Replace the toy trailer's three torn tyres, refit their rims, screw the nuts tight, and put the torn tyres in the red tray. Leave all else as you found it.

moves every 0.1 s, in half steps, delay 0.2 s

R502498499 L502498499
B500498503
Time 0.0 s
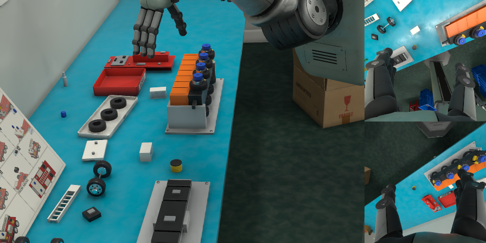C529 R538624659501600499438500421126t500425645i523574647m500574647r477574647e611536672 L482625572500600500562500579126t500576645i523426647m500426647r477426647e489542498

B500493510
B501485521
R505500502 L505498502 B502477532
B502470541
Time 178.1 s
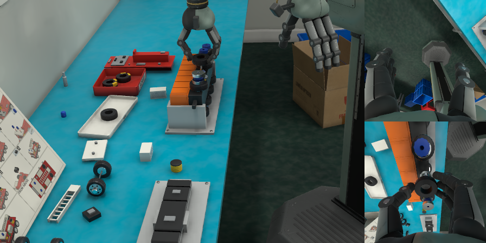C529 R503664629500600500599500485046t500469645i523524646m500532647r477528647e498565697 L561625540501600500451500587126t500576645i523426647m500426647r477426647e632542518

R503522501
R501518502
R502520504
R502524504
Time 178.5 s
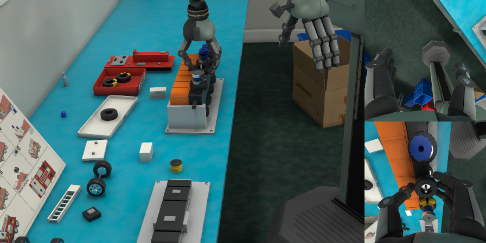C529 R503670628500600500599500485046t500469645i523524646m500532647r477528646e497568695 L561625539501600500451500587126t500576645i523426647m500426647r477426647e632542518

R501522502
R501518502
hold
R502512504
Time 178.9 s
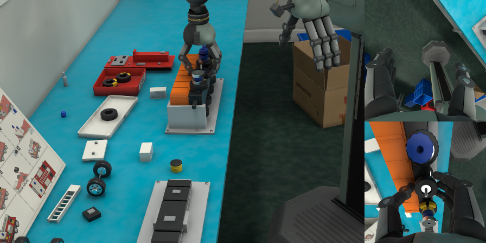C529 R503673628500600500599500485046t500469645i523524646m500532646r477528646e496570695 L561626539501600500451500587126t500576645i523426647m500426647r477426647e631542518

Rt500510498i500499500m500490499
Rr500494499
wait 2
Rt500507500i500504501m500492500r500498500
Rt500496503i500517503m500504503r500516503
Rt500475505i500548501m500520504r500544500
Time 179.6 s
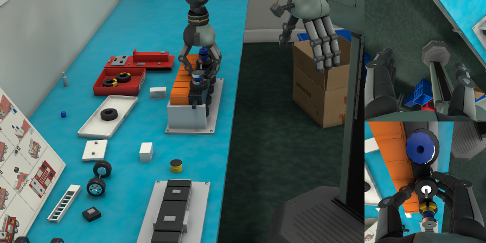C529 R503673628500600499599500485046t500469645i523523646m500533646r477528646e496570695 L561625540501600500451500587126t500576645i523426647m500426647r477426647e631542518

Rt500461501i500562492m500537500r500559491
Rt500458498i500556485m500532498r500553484
Rt500468496i500537482m500521497r500535482
R499504503t500483496m500511497r500517489
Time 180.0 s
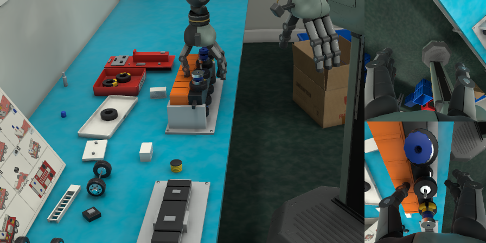C529 R503674628499600500599501485104t500442649i523583643m500563649r477583642e496570694 L561625539501600500451500587126t500576645i523426647m500426647r477426647e632542518

Rt500489496r500510493
Rt500492497i500504496m500503499
R503492501t500500499m500497500
R503478501t500507500i500502498m500493500
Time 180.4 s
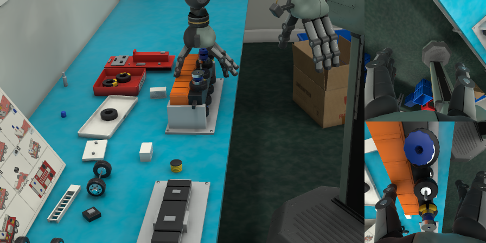C529 R503674628500600500599500485126t500424645i523601631m500573647r477602630e496570694 L561625539501600500451500587126t500576645i523426647m500426647r477426647e632542518

R501458502t500512501m500490500
R502440504t500512500m500490500
R502438490t500510500m500489500e515464499
R499448474t500508500m500489500
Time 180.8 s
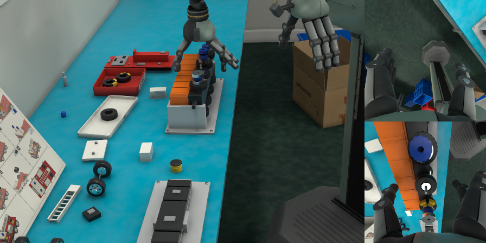C529 R503666628500600500599500485112t500434645i523600632m500563647r477603629e498566697 L561625539501600500451500587126t500576645i523426647m500426647r477426647e632542518

R495466453t500506500m500489500
R492486433t500506499m500489499
R492498428t500506499m500489497
R495500438t500507499m500489493
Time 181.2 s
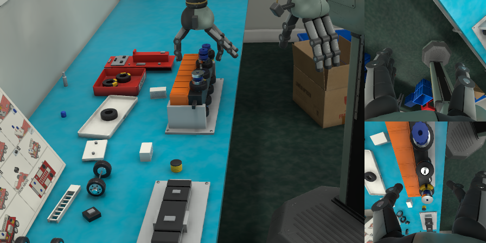C529 R502659619500600500599500485090t500442646i523600632m500550647r477603629e499562688 L561625540501600500451500587126t500576645i523426647m500426647r477426647e632542518

R497498457t500508500m500489490
R500498476t500509500m500490487
R499498489t500510496m500490490
Rt500510493m500496494
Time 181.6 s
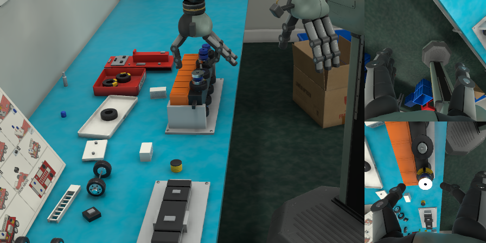C529 R500659608500600500599500485068t500450645i523600632m500535636r477603629e500562678 L561625539501600500451500587126t500576645i523426647m500426647r477426647e632542518

Rt500509490m500497498
Rt500509488
Rt500509490
Rt500506498i500502498m500495499r500499501
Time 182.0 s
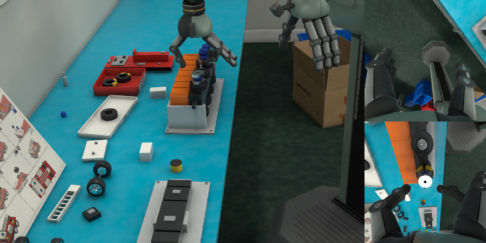C529 R500659608500600500599500485049t500463636i523600632m500530631r477603629e500562678 L561625539501600500451500587126t500576645i523426647m500426647r477426647e632542518

Rt500506503i500499500m500486495r500496503
Rt500497502i500503497m500501500r500500499
Rt500500497m500504501r500501499
Rt500500496
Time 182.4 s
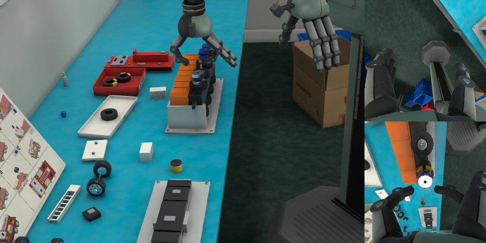C529 R500659608500600500599500485035t500469633i523597634m500521628r477600631e500562678 L561625539501600500451500587126t500576645i523426647m500426647r477426647e632542518

Ri500503498
hold
Ri500504497
R499500503
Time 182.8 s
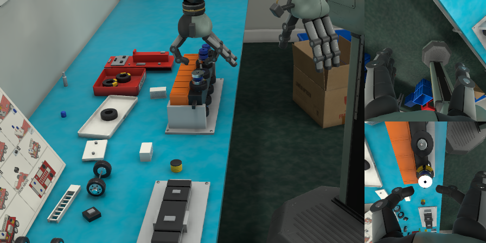C529 R500659608500600500599500485042t500469629i523600631m500528630r477603629e500562678 L561625539501600500451500587126t500576645i523426647m500426647r477426647e632542518

hold
hold
R504510503
R503522501
